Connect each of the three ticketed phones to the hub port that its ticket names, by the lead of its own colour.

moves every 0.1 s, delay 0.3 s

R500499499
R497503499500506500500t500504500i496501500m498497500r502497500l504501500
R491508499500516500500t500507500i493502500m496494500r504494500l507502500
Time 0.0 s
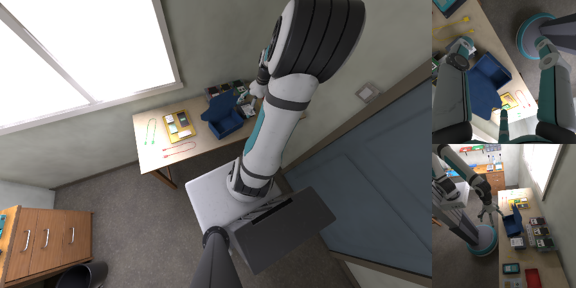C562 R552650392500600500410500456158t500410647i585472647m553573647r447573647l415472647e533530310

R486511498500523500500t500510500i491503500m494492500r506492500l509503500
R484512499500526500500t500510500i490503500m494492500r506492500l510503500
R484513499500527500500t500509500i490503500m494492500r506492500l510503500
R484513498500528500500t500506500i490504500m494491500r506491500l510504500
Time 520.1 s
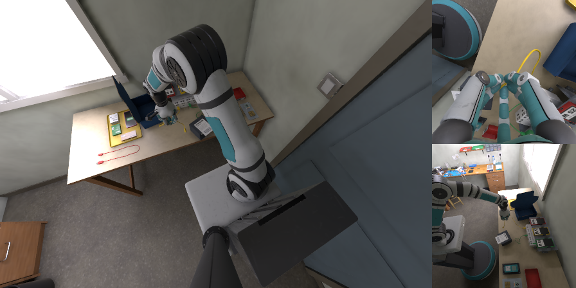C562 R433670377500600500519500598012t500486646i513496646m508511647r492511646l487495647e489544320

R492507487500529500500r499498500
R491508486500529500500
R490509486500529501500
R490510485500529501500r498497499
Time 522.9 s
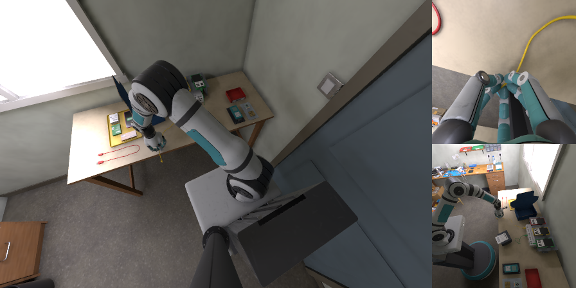C562 R411701352500600500597501476012t500486646i513496647m508511647r492512647l487496647e467561319

R491508506l502502498
R495505504
hold
Ri503501501m500497499l502501499
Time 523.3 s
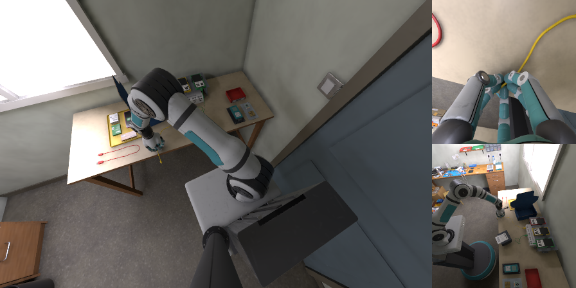C562 R406706355500600500597500476012t500486646i513496647m508511647r492512647l487497647e464566321

Rl502500499
Rr497497501
Ri504501501m501497499
Rt500499501
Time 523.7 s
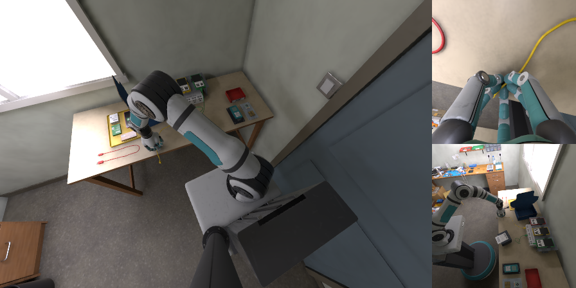C562 R405706355500600500597500476012t500487646i513496646m508511646r492512646l487497646e463567321

R500504501
R499504503l502501499
R499504504t500498501
R498504506
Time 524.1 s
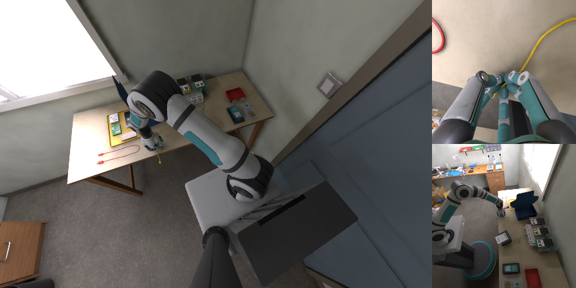C562 R404706355500600500597500476011t500487646i513496646m508511646r492510646l487496646e463567321

R498504506i503501502r496499501
R499504505
R500504504t500494502i506500502m502500500r494502501l499500500
Rt500490501i510499502m505503500r492505501l495499500
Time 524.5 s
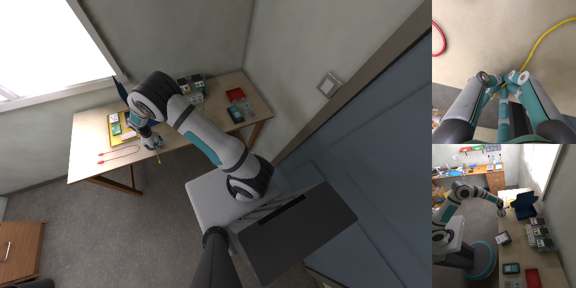C562 R403706357500600500597500476010t500487646i513496646m508511646r492510646l487495646e463568322

Rt500485501i515497502m508507500r489509501l490497500
R502504500t500481501i519496501m511511500r487513501l486496500
Rt500481501i520495501m511513500r487514501l485495500
Rt500485501i518495501m508512500r489513501l487496500
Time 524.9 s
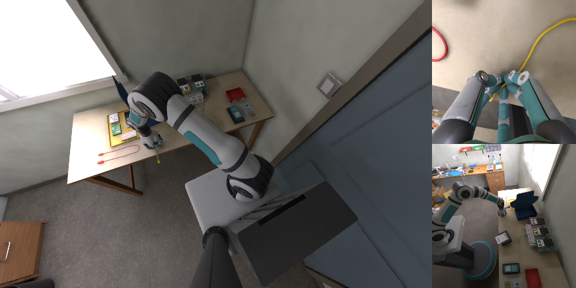C562 R403706358499600500597501476016t500484646i515495646m509512646r490512646l485495646e463569323

Rt500489500i512496501r493510501
Rt500507498i490502497m493493497r507494497l510503497
Rt500525491i468509486m480475486r521476486l531510486
R502502499t500538480i453514468m471463469r530463469l545514468
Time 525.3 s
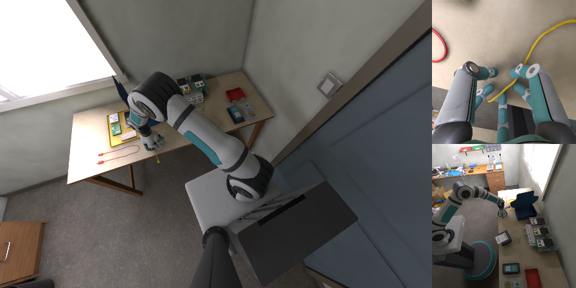C562 R403706358499600500597501476048t500466646i532491645m520524645r479523645l471491645e463569322

R502499499t500533478i459512465m475467466r526467465l539512465
R502495499t500485509i519495511m512516511r489516511l479495511
R503491499t500482510i527493514m517522514r489518512l472493514
R504483498t500480508i535491513m522529513r487520510l466492513
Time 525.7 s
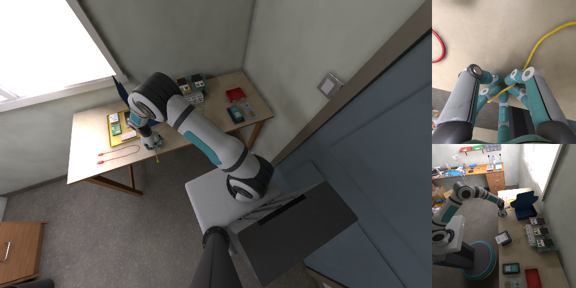C562 R403707358500600500597500476003t500488637i507496635m504506635r494506635l495497634e463569322

R505476498t500489503i520495505m512516505r492512504l483495505
R505472497i504499500m503504500l495499500
R506471497i496501498m498497498l502500499
R505471497m497496499
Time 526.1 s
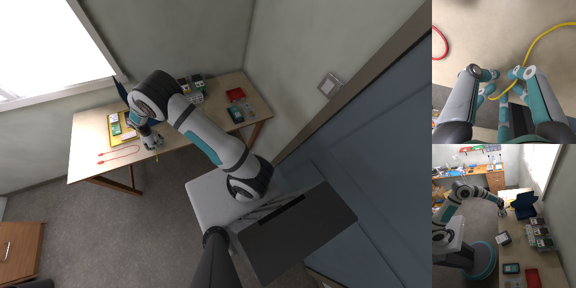C562 R404702358499600500597501476047t500470646i533489648m520528648r483523646l468490647e465564321

R506471497
R506472498
R505476498i499500500
R503487498
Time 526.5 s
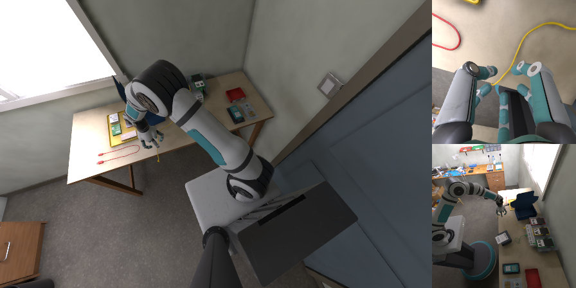C562 R406692357499600500597501476051t500467647i533490647m521528647r481526647l468490647e469558318

hold
hold
R501499500
hold
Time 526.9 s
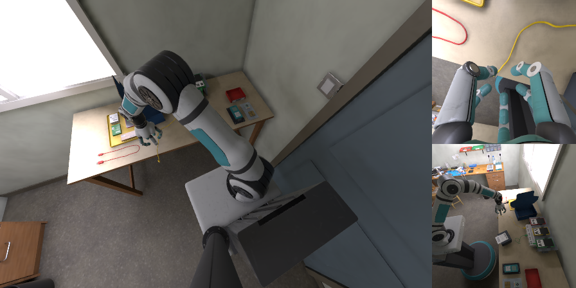C562 R407683356499600500597501476050t500467647i532490647m519527647r481526647l468489647e473553316

hold
R506499498500487500500
R510499495500472500500
R513498493500461500500
